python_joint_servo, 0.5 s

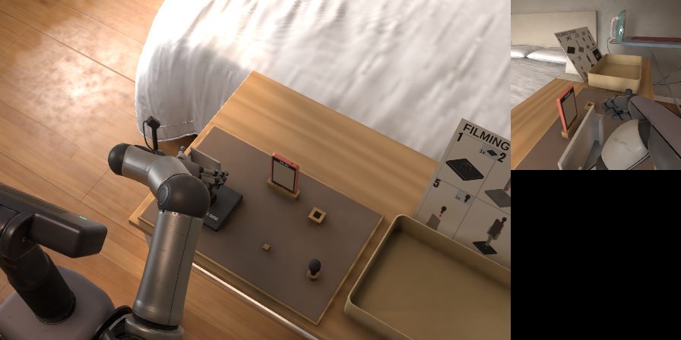R joints 121 -13 52 90 84 89 22, 521 66 211, 75 4 -66, 1 -100 -5, 81, tips 13 -20 98, 17 98 99, 3 99 100, -10 99 97. Torso joints 755. Base. Camera -84 -505 1513, 43 30 -85, 57 -82 0
arm.servo_j([2.113, -0.223, 0.909, 1.578, 1.470, 1.562, 0.390])
arm.gripper.move(0.081)
arm.move_thumb(0.013, -0.020, 0.098)
arm.move_index(0.017, 0.098, 0.099)
arm.move_middle(0.003, 0.099, 0.100)
arm.move_ring(-0.010, 0.099, 0.097)
torso.move(0.755)
base.move(0.000, 0.000, 0.000)

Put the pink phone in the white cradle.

arm.servo_j([2.196, -0.129, 0.924, 1.696, 1.400, 1.483, 0.307])
arm.move_thumb(0.013, -0.020, 0.099)
